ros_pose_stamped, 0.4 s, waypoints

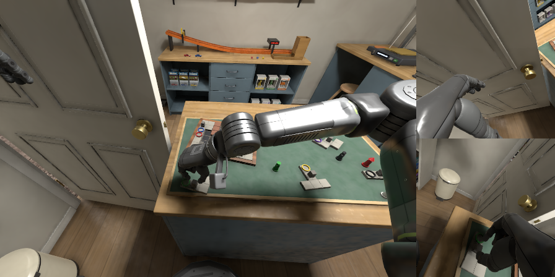R 369 -7 921, 0 0 -100, 42 91 0, 12, tips 15 28 124, 15 66 125, 7 43 73, -10 41 66, -21 39 60. L 427 324 1190, 0 0 -100, -100 0 0, 96, tips 15 12 123, 21 -106 124, 4 -106 125, -13 -107 122, -28 -104 102. Base. Camera 121 -10 1330, 71 -11 -70, -13 -99 1
right_pose: {position: {x: 0.3694, y: -0.0070, z: 0.9212}, orientation: {x: -0.217, y: -0.976, z: 0.001, w: 0.001}}
right_gripper: {position: 0.0116}
right_thumb: {thumb_x: 0.0149, thumb_y: 0.0280, thumb_z: 0.1245}
right_index: {index_x: 0.0149, index_y: 0.0659, index_z: 0.1252}
right_middle: {middle_x: 0.0067, middle_y: 0.0433, middle_z: 0.0735}
right_ring: {ring_x: -0.0099, ring_y: 0.0407, ring_z: 0.0659}
right_little: {little_x: -0.0212, little_y: 0.0390, little_z: 0.0597}
left_pose: {position: {x: 0.4268, y: 0.3242, z: 1.1899}, orientation: {x: 0.707, y: -0.707, z: 0.001, w: 0.000}}
left_gripper: {position: 0.0960}
left_thumb: {thumb_x: 0.0151, thumb_y: 0.0120, thumb_z: 0.1231}
left_index: {index_x: 0.0211, index_y: -0.1056, index_z: 0.1242}
left_middle: {middle_x: 0.0040, middle_y: -0.1062, middle_z: 0.1253}
left_ring: {ring_x: -0.0126, ring_y: -0.1069, ring_z: 0.1215}
left_little: {little_x: -0.0282, little_y: -0.1044, little_z: 0.1022}
base: {forward: 0.0000, left: 0.0000, turn_left: 0.000}

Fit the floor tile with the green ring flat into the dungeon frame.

right_pose: {position: {x: 0.3697, y: -0.0074, z: 0.9029}, orientation: {x: -0.217, y: -0.976, z: -0.002, w: 0.001}}
right_gripper: {position: 0.0039}
right_thumb: {thumb_x: 0.0150, thumb_y: 0.0342, thumb_z: 0.1245}
right_index: {index_x: 0.0155, index_y: 0.0606, index_z: 0.1252}
right_middle: {middle_x: 0.0066, middle_y: 0.0434, middle_z: 0.0737}
right_ring: {ring_x: -0.0100, ring_y: 0.0408, ring_z: 0.0650}
right_little: {little_x: -0.0209, little_y: 0.0389, little_z: 0.0597}
left_pose: {position: {x: 0.4270, y: 0.3242, z: 1.1898}, orientation: {x: 0.707, y: -0.707, z: 0.001, w: 0.000}}
